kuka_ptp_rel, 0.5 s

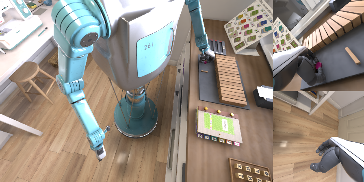R joints -23 18 7 80 2 -48 7, 145 -444 619, -51 -21 -84, 86 -24 -46, 40, tips 15 19 125, 21 74 125, 4 75 126. L joints -43 58 -3 102 -5 -45 105, 214 536 754, 0 0 -100, -62 -78 0, 9, tips 18 -29 106, 18 -63 108, 6 -44 67. Torso joints 381. Base. Camera 396 -347 1464, -41 37 -84, 67 74 0

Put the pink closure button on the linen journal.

R: PTP_REL {A1 0.16, A2 -0.01, A3 -0.05, A4 -0.36, A5 -0.01, A6 0.17, A7 -0.03}
R: GRIP(40.5)
L: PTP_REL {A1 0.06, A2 3.79, A3 -0.02, A4 8.67, A5 2.82, A6 -7.58, A7 -0.42}
L: GRIP(6.5)
L: SET_middle({middle_x 0.0, middle_y -0.5, middle_z -0.9})
SET_torso({t1 0.8})
